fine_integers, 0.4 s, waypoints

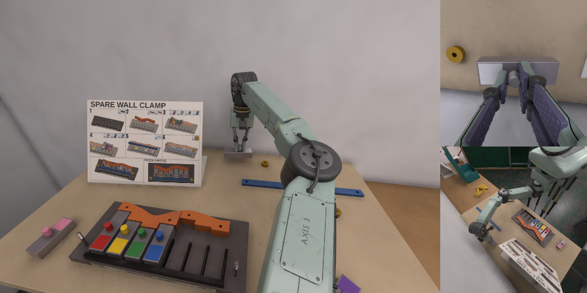R 861 150 84, 1 0 -100, -27 96 -1, 15. Base. Camera 242 29 481, 80 27 -54, 32 -95 0
86118,15035,8416,-4208,31082,-77,1485,0,0,0

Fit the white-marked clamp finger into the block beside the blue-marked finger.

76527,15118,11335,1808,31338,11,0,-10,-3,0
